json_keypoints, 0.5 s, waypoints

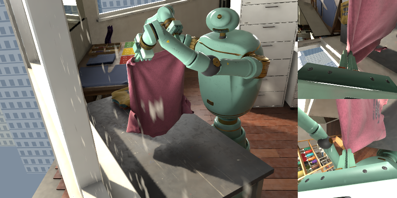R 368 2 1289, 11 72 -69, 11 -70 -71, 3. L 615 20 1291, 10 -71 -70, 11 70 -70, 4. Base. Camera 1080 1063 1676, -39 -80 -47, -88 47 -8
{"right": {"points": [355.1, -84.4, 1372.1, 366.7, 9.9, 1297.7, 369.2, -6.5, 1281.1]}, "left": {"points": [603.6, 105.5, 1374.4, 616.8, 28.7, 1282.4, 614.2, 11.9, 1299.2]}, "base": [0.0, 0.0, 0.000]}

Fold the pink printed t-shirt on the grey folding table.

{"right": {"points": [355.5, -125.8, 1351.0, 366.0, -32.9, 1275.2, 368.3, -46.8, 1261.0]}, "left": {"points": [603.3, 63.7, 1352.8, 616.6, -14.4, 1262.0, 614.3, -29.1, 1276.7]}, "base": [0.0, -0.2, 0.000]}
